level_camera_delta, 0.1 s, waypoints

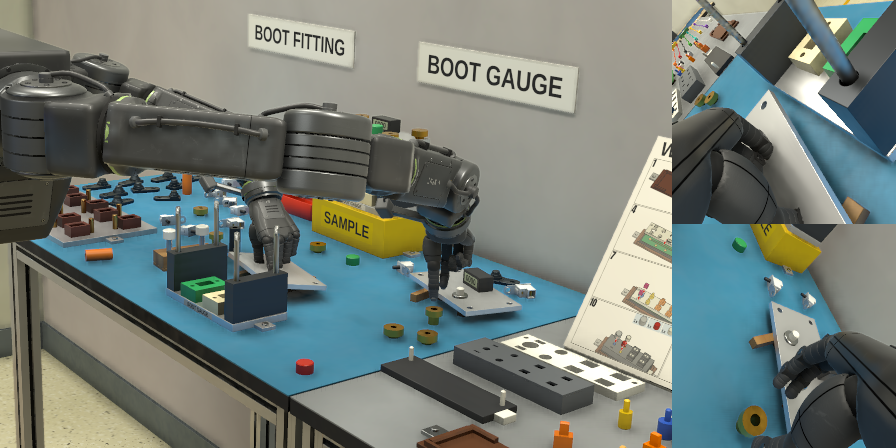R 157 494 1479, 0 100 1, 21 -1 98, 40, tips 12 13 104, 20 66 105, 5 66 105, -8 34 55, -17 33 50. L -87 535 1622, 0 100 0, -42 0 91, 18, tips 13 -17 104, 13 -58 104, 5 -38 52, -9 -35 47, -18 -35 43. Base. Camera 549, 1 27 96, 100 -4 0

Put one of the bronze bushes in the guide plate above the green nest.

R501500500500501500501t500500500i500500500m500500500r499500500l499500501 L499499500501500501484t500491499i501508499m500500500r501501501l501501500 B500500500
